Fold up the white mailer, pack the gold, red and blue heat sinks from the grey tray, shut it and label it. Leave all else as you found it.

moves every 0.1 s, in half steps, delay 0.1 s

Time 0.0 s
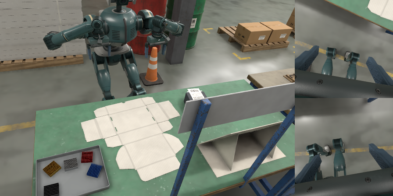C540 R440678551500600500412500453110e373657549 L525672556500600501411500454110e563649611

hold
R500496500 L500496500
R500484500e500484500 L500486500e500484500
R500470500e500468500 L500470500e500470500
R500460500e500460500 L500458500e500460500
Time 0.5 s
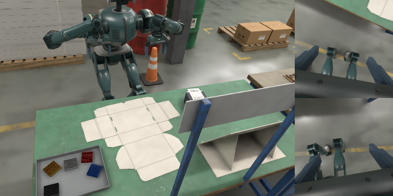C540 R440675551500600500412500453110e373656549 L525670556500600501411500454110e563647611

R500450500e503456499 L500450500e498454499
R500450500e503456499 L500450500e498454499
R500454500e501456498 L500454500e498456499
R500456500e500456500 L500456500e500456500
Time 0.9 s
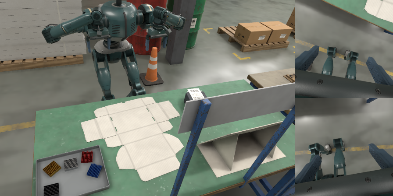C540 R440665551500600500412500453110e373646548 L525659556500600501411500454110e563637611

R500456500e500456500 L500458500e500456500
R500462500e500460500 L500462500e502460501
R500460500e500458500 L500458500e500458500
R500458500e500456500 L500458500e500458500
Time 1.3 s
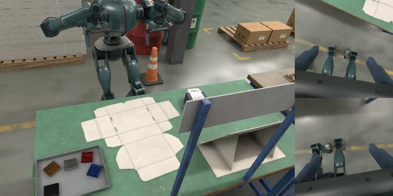C540 R440655551500600500412500453110e373637548 L525649556500600501411500454110e563628611

R500462500e499460502 L500462500e502460501
R500474500e496466502 L500474500e503468502
R500488500e496480502 L500488500e501482498
hold
